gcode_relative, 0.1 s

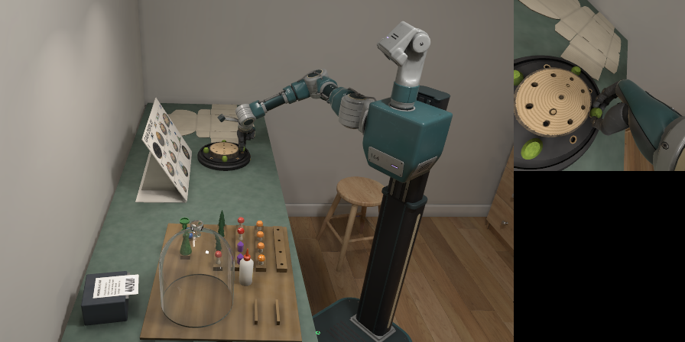R 102 -724 60, -1 1 -100, -64 -77 -1, 17, tips 15 29 124, 24 61 125, 6 63 125, -10 42 57, -22 42 52. Base. Camera 1236 729 965, -57 -67 -49, -78 62 6

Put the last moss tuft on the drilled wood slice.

G91 G1 X-0.3 Y0.1 Z-2.3 A0.0 B0.0 C0.0 S2.6
